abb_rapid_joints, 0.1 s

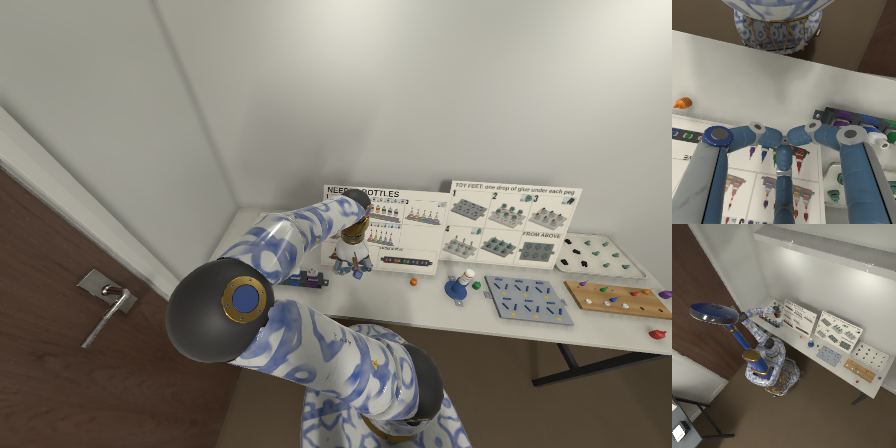R joints -81 45 -99 132 48 67 -99, 363 18 929, -1 -2 -100, 59 81 -2, 8, tips 0 -11 133, 12 6 133, -11 7 133. Torso joints 483. Base. Camera 18 135 1507, 67 -14 -73, -20 -98 0
MoveAbsJ [-80.8,45.1,-98.8,131.9,48.1,66.6,-99.4], vmax, fine, tool0;
g_MoveTo 8.5;
Set_thumb [0.0,-10.8,132.5];
Set_index [11.5,6.3,132.6];
Set_middle [-10.9,6.6,132.6];
Set_torso [482.9];
Set_base [0.0,0.0,0.0];

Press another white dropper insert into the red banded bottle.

MoveAbsJ [-83.8,48.2,-95.5,127.5,52.1,69.4,-92.5], vmax, fine, tool0;
g_MoveTo 0.0;
Set_thumb [0.0,-4.8,128.4];
Set_index [2.2,1.5,125.6];
Set_middle [-1.2,2.3,125.7];
Set_base [0.1,0.1,0.0];
